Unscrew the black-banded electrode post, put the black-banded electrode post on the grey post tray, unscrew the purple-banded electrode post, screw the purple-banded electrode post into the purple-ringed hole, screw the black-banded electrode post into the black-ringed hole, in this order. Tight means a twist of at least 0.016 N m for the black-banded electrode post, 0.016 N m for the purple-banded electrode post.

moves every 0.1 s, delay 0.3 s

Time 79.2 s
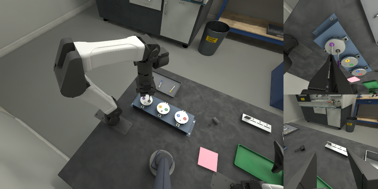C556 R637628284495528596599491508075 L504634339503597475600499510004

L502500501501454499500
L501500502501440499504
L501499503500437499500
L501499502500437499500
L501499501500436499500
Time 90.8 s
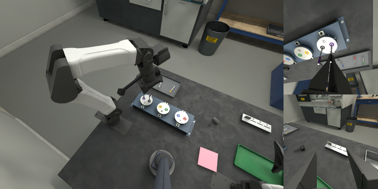C556 R637628284495528596599491508075 L504634341519596519437497578004

L497500499501437499500
L497500499501437499500
L497500498500437499500
L497500498500440499500
L498500498500460499500
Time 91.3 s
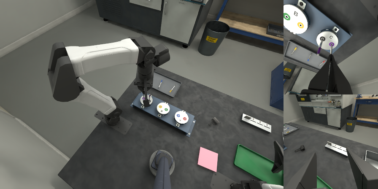C556 R637628284495528596599491508075 L503634341495596528401499486004

L499500499500482500500
hold
hold
L499500499500499500510
hold
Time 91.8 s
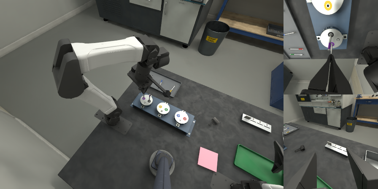C556 R637628284495528596599491508075 L503634340482596521424500435004

hold
L500500500
L500500500500504501500
L500500501500523501500
L501500502500545501500
L502500503500559501500
